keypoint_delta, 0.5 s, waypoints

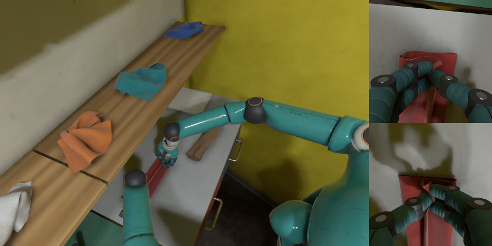R -150 812 563, -28 95 11, 86 30 -40, 0, tips 0 -7 146, 12 7 147, -12 6 147. L -258 810 370, -28 95 13, -86 -31 40, 0, tips 0 8 146, 12 -5 148, -12 -5 148. Base. Camera 1659, -5 71 70, 100 7 0

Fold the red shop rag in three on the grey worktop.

R499498501477491511521507490t500480500i500518500m500519500 L500498499475489511519506491t500518499i500480499m500480499 B500500500
